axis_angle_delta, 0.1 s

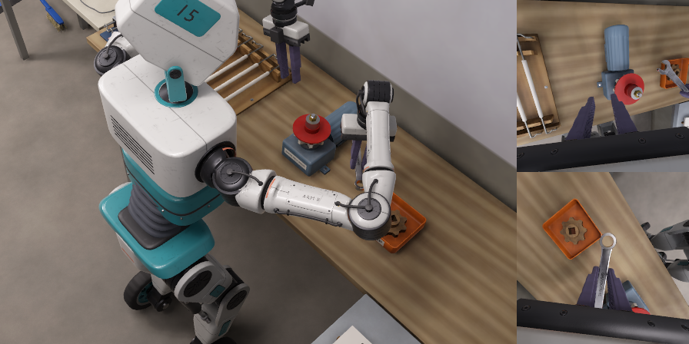R 401 -319 176, -1 1 -100, -74 68 1, 19. L 444 -6 230, -5 -27 -96, 7 -96 27, 34. Base. Camera -497 -899 1495, 41 44 -80, 75 -66 2

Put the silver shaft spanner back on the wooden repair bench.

right position: 4.7 -2.8 -0.2; rotation: -0.04 -0.08 1.00 9.1; gripper: 0.0
left position: 0.0 0.0 0.0
base: 0.0 0.0 0.0
